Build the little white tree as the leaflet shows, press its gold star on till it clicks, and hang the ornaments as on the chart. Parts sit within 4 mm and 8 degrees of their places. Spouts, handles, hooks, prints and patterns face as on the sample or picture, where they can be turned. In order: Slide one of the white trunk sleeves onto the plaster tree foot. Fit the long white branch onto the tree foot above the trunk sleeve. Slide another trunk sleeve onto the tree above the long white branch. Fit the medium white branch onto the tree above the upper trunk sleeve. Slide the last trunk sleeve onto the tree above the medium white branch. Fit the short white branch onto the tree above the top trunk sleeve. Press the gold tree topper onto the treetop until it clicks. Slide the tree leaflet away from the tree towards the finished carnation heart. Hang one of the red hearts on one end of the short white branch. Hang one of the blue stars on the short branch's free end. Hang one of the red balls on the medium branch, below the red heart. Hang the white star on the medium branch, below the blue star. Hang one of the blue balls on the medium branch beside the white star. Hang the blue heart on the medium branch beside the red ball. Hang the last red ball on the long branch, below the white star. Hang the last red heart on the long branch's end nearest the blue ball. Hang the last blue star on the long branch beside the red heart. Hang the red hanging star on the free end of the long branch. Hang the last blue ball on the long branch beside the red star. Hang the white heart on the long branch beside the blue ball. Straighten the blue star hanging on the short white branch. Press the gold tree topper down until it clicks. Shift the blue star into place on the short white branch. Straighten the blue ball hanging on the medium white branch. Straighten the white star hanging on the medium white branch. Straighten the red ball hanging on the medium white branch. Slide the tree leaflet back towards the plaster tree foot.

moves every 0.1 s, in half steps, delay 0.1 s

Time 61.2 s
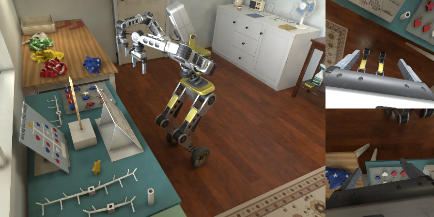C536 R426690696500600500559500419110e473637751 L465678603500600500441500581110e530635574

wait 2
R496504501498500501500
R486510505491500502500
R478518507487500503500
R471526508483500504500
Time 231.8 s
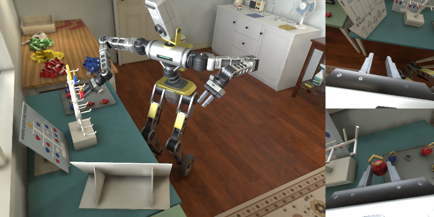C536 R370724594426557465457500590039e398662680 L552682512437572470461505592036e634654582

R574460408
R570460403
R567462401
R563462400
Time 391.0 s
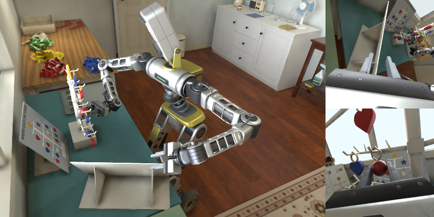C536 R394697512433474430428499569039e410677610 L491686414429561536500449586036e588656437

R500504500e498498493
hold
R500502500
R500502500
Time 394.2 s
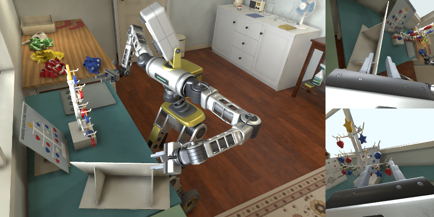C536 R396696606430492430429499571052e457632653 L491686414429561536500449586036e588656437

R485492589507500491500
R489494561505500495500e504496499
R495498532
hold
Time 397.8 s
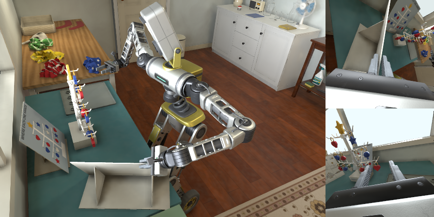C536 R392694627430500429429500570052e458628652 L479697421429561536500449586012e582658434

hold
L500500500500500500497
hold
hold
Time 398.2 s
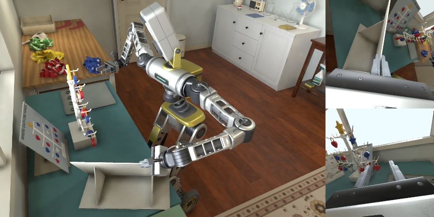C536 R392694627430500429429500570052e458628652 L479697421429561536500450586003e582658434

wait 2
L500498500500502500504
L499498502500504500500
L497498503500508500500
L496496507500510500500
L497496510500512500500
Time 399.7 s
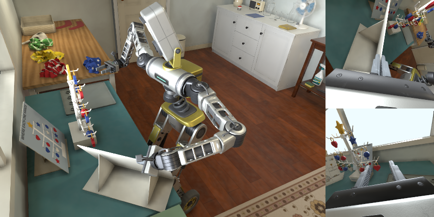C536 R392694627430500429429500570052e458628652 L477696426445562556527450582003e571661429

L493498509502528501500
L494498507501528502500
L494498507502526501500
L496498505502526501500
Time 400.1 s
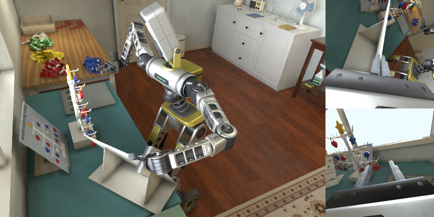C536 R392694627430500429429500570052e458628652 L476696427457561567544450574003e562662426

L497500503502528501500
L498500501502528501500
L498500501502528501500
L495498503502528501500
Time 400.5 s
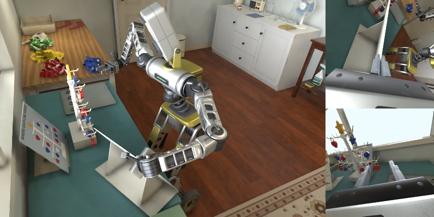C536 R392694627430500429429500570052e458628652 L475696428472561574558449564003e552663425

L493498510502526501500
L487498523502526501500
L484500535502528501500
L476500547502526501500
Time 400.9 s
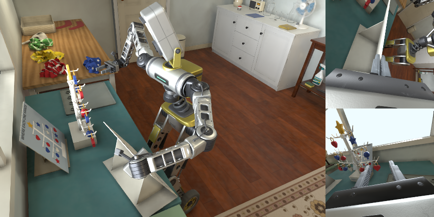C536 R392694627430500429429500570052e458628652 L473696430487561578570450551003e542663425

L472498556502522499500
L468498568501516498500e474494505
L467498574500510500500
L463498579
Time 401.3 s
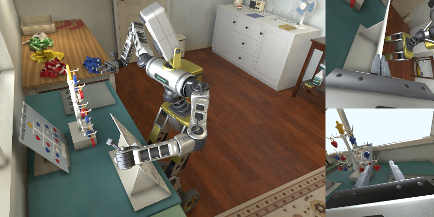C536 R392694627430500429429500570052e458628652 L467696442500561579577450538003e534663426

L460500582
L460500584
L462498585
L462498585502500499500
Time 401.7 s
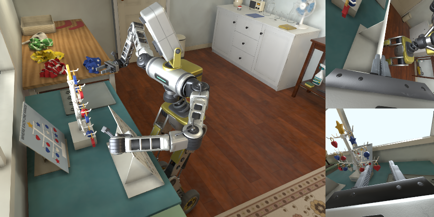C536 R392694627430500429429500570052e458628652 L459696459502561579578450537003e529663427

L462498585
L460500584
L460498584
L462498583
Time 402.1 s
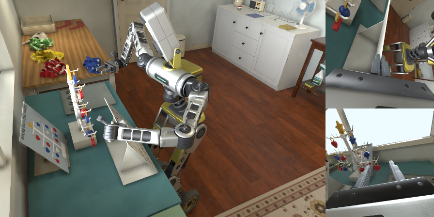C536 R392694627430500429429500570052e458628652 L451696478502561579578450537003e522664430

L462498583
L463498581
L463498579
L466500569
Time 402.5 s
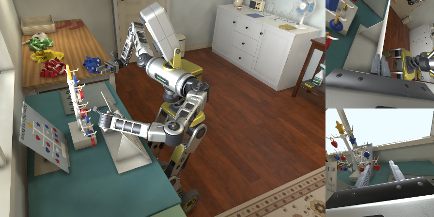C536 R392694627429500429429500571052e458628652 L442696496502561579578449537003e511664434

L473500559
L480502542
L486502529
L491502518
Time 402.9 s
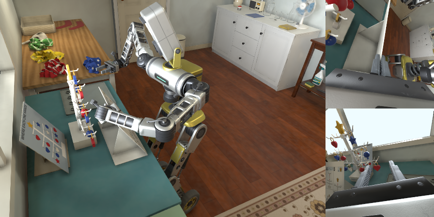C536 R392694627429500429429500571052e458628652 L436697508502561579578450537003e503665440

L497500512
L499500504
hold
hold
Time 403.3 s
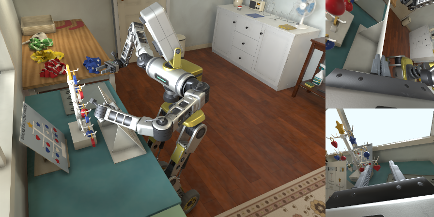C536 R392694627430500429429500570052e458628652 L435697511502561579578449537003e501665441

L499500502498500499533
hold
hold
hold
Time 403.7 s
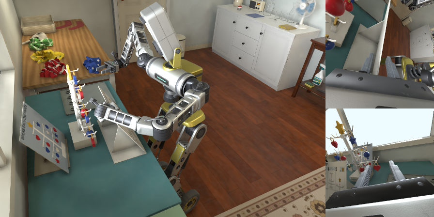C536 R392694627430500429429500570052e458628652 L435697511502561579578450537036e501665441

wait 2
L502496494
L500488485
L500476471
L500464454498498499500
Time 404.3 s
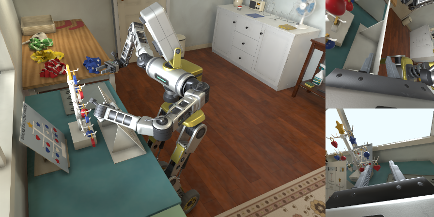C536 R392694627430500429429500570052e458628652 L435696510502561579578450537036e501664441

L511454439493494502500
L527450427488490507500
L549454420481486509500
L570464422478484511500
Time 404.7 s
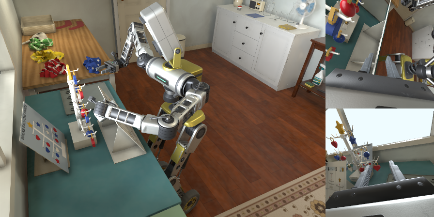C536 R392694627430500429429500570052e458628652 L437687498497565576577453543036e508658436

L587478427478484511500
L600494435481484509500
L606506441481486507500
L609512446484488506500
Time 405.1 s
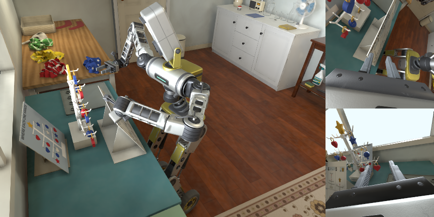C536 R392694627430500429429500570052e458628652 L455682482483575564574467559036e533652426

L610518450484488504500
L611522452486488504500
L612522455486488504500
L612522455487490503500
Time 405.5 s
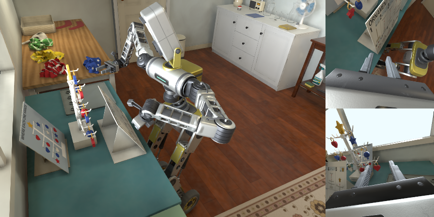C536 R392694627430500429429500570052e458628652 L478685471473581552569478569036e562653426

L612522455487490503500
L613522453489490503500
L611520452489490501500
L605514451489490501500
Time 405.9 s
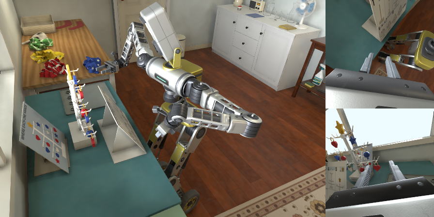C536 R392694627430500429429500570052e458628652 L502690461466584542563487576036e592655440

L587510458489492501500e571510580
Re502502501 L561506469494494500500e542512556
L535502481496498499500
hold
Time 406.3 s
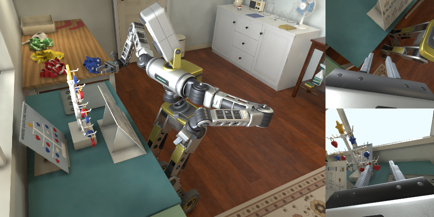C536 R392694627430500429429500570052e459628652 L521692453463587534558493581036e608658457

L502502499
hold
L500500500
hold
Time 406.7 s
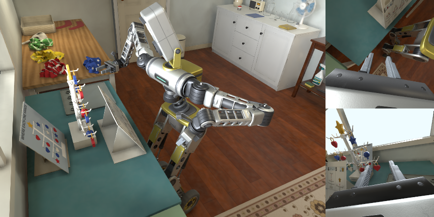C536 R392694627430500429429500570052e459628652 L523692452463587533558494581036e609658458

hold
hold
hold
hold
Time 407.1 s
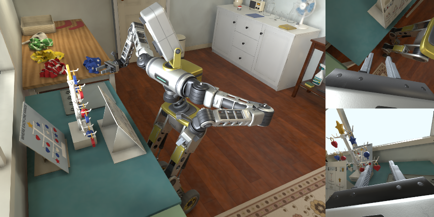C536 R392694627430500429429500570052e459628652 L523692452463587533558494581036e609658458

hold
hold
hold
hold
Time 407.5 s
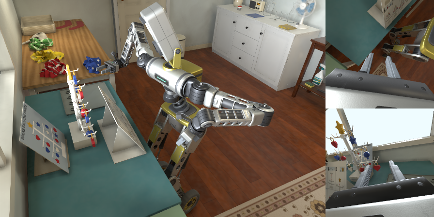C536 R392694627430500429429500570052e459628652 L523692452463587533558494581036e609658458

done
